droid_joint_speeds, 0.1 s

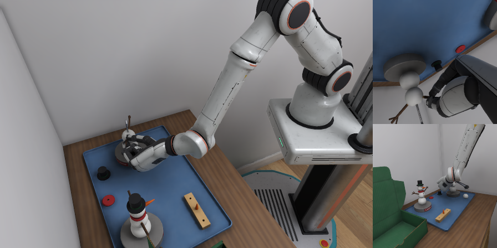R joints -25 41 113 66 -52 -135, 730 86 133, 73 -68 -5, 46 54 -70, 0, tips 22 53 176, 23 76 178, 9 64 89, -14 61 80, -31 59 72. Torso joints 583. Base. Camera 544 743 814, -2 -74 -67, -100 2 1

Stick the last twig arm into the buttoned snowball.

[0.08, -0.07, 0.12, -0.37, 0.09, 0.20, 1.00, 0.000, 0.000, 0.000, 0.000, 0.000, 0.000, 0.000, 0.000, 0.000, 0.000, 0.000, 0.000, 0.000, 0.000, 0.000, 0.000, 0.000, 0.000, 0.00]
